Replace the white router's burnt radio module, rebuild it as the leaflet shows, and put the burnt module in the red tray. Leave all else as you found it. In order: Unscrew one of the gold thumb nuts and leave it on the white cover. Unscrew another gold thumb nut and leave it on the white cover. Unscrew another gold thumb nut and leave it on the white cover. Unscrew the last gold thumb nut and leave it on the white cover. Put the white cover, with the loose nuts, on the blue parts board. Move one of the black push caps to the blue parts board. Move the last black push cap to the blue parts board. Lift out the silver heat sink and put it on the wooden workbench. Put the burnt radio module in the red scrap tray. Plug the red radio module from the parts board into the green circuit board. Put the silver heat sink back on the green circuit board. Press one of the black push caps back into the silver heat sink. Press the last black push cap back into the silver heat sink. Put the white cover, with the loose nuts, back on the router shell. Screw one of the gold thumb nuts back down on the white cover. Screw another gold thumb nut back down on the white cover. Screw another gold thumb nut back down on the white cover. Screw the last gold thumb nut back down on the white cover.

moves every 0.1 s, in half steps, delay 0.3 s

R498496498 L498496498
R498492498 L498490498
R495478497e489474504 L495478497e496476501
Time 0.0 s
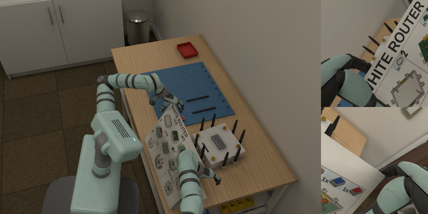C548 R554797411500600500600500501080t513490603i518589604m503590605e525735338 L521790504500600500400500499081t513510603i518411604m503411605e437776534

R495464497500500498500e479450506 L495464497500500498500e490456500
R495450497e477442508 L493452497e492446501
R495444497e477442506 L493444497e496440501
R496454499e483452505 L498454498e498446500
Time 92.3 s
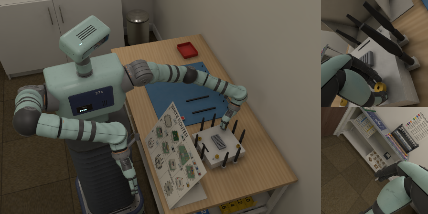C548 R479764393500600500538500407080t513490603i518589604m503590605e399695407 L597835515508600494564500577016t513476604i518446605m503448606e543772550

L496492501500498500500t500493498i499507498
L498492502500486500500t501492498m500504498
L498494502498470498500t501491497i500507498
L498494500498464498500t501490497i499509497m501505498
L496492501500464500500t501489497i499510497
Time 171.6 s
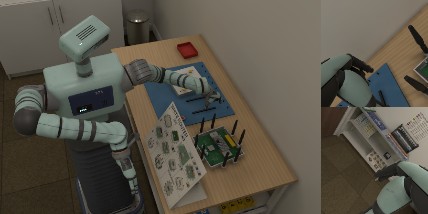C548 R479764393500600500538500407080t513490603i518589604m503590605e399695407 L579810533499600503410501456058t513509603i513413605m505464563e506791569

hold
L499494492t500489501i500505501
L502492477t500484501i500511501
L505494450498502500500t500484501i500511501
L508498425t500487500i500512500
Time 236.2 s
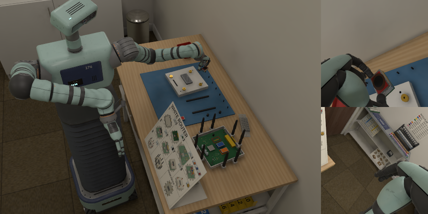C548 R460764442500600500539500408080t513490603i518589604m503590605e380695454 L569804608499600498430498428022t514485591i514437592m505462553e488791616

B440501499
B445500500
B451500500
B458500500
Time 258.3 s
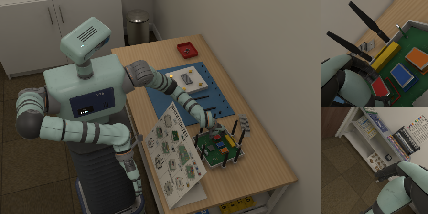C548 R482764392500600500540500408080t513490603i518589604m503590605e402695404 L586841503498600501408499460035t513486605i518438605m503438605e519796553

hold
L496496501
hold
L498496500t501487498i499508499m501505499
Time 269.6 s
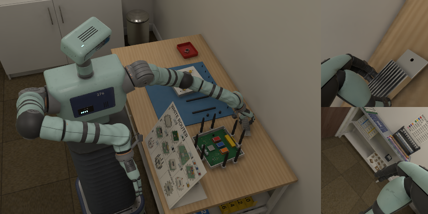C548 R483764392500600500540500408080t513490603i518589604m503590605e402695404 L630840531500600500400500502038t513487604i517436605m503436605e538779552

L486400490498496500500
L478406482498492500500
L463422468500490502500
L449438455500486502500
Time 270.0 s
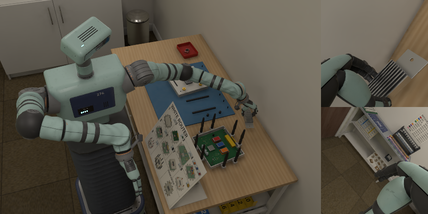C548 R482764392500600500540500408080t513490603i518589604m503590605e402695404 L630822531500600500400500502038t513487604i517436605m503436605e537770560

L439458444500482500500
L431476436500478500500
L424490433498476502500
L424498431498478502500
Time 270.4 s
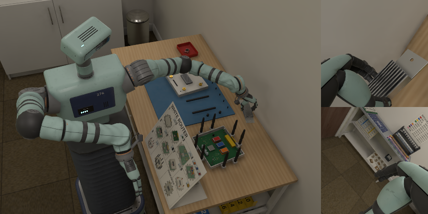C548 R482764392500600500540500408080t513490603i518589604m503590605e402695404 L621807523500600500400500492038t513487604i517436605m503436605e536765564

L428508432500478502500
L434514439500480502500
L449514455498486500500e516502479
L466510472498490500500e512500486
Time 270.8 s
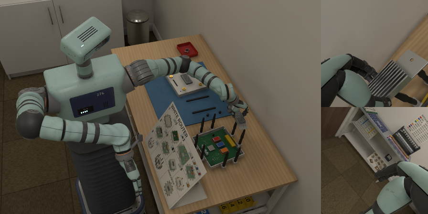C548 R482764392500600500540500408080t513490603i518589604m503590605e402695404 L604807506501600500404501473038t513487604i517436605m503436605e538766562

L481502487e506504489
L493496497
hold
hold
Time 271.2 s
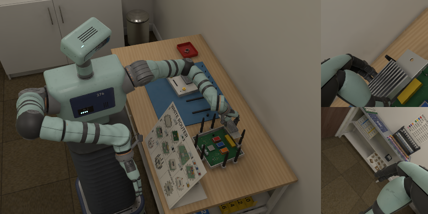C548 R483764392500600500540500408080t513490603i518589604m503590605e402695404 L596810499501600500406501466038t513487604i517436605m503436605e540767559

L491506496500498500500
L483520487500496500500
L474542479500494500500
L469562475500492502500t501472492m501510497
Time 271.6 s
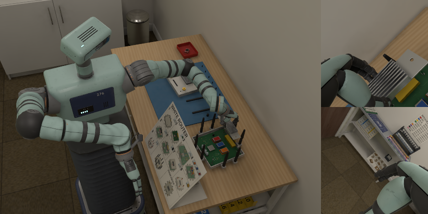C548 R482764392500600500540500408080t513490603i518589604m503590605e402695404 L596810499500600499406500465038t513487604i517436605m503436605e540767558

L476574480500492500500
L483574487
L489556494
L494534499
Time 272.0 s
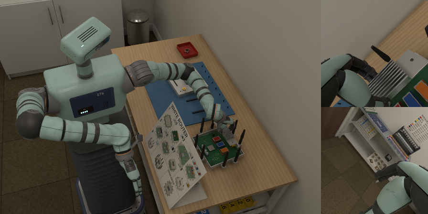C548 R482764392500600500540500408080t513490603i518589604m503590605e402695404 L591822494500600500408500461038t512487604i517436605m503436605e539775553

L496516501
hold
hold
hold
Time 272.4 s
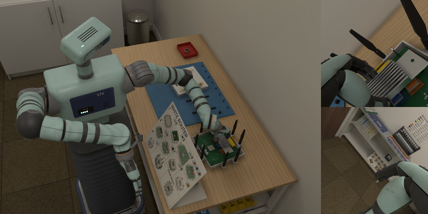C548 R483764392500600500540500408080t513490603i518589604m503590605e402695404 L590834493500600500409500460038t512486604i517436605m504435605e537779552

L498504502502498502500
L500514502502496502500
L498518500
L498518500
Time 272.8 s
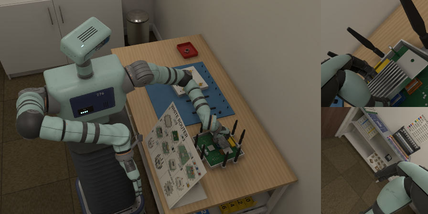C548 R482764392500600500540500408080t513490603i518589604m503590605e402695404 L590835493500600500409500459038t512486604i517436605m504435605e537780551

L498512500
L498508500
hold
hold
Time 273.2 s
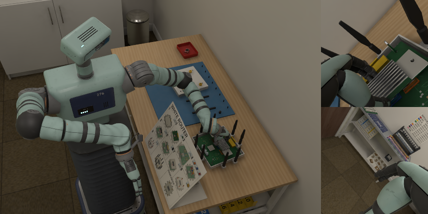C548 R483764392500600500540500408080t513490603i518589604m503590605e402695404 L590840493499600501409500458038t512486604i517436605m504435605e537782550

hold
L496496503t501486498i500509499m500506499
Lt499500500i500501500m500501500
Lt500501500i500499500m500499500
Lt500501500i500498500m500498500
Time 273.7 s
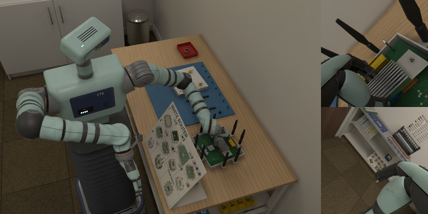C548 R482764392500600500540500408080t513490603i518589604m503590605e402695404 L590840493499600501409500458039t512487604i517436605m504435605e537782550

Lt500501500i500498500m500498500
Lt500502500i500497500m500497500
Lt500508500i500492500m500492500
Lt501507500
L498496500t501505500
